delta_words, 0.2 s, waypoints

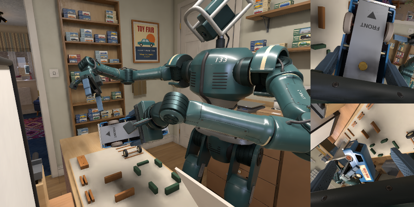R -239 129 670, 33 68 -66, 8 67 73, 110. L -79 199 532, -58 49 65, -21 -86 47, 78. Base. Camera 390, 0 21 98, 100 2 0

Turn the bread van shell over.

R left 6 away 6 tipaway 1 ccw 1 tipleft 2 L right 17 down 6 away 11 tipnear 9 cw 12 tipleft 6 close 10 B500500500
